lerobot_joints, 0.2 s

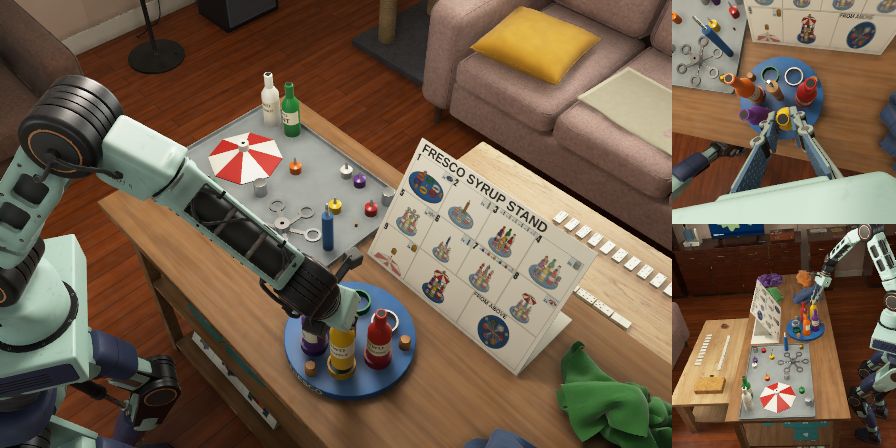R joints 22 31 -4 105 39 44 -106, 538 -116 203, 26 33 -91, 78 -62 1, 20. Torso joints 363. Base. Camera 376 -715 1184, 16 63 -76, 97 -26 -1
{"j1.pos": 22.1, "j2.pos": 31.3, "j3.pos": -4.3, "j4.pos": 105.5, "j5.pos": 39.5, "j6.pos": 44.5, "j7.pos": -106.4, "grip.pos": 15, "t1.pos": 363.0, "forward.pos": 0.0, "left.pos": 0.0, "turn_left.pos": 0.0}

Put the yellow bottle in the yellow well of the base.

{"j1.pos": 22.5, "j2.pos": 32.2, "j3.pos": -4.1, "j4.pos": 105.0, "j5.pos": 39.8, "j6.pos": 44.8, "j7.pos": -106.7, "grip.pos": 0, "t1.pos": 363.0, "forward.pos": 0.0, "left.pos": 0.0, "turn_left.pos": 0.0}
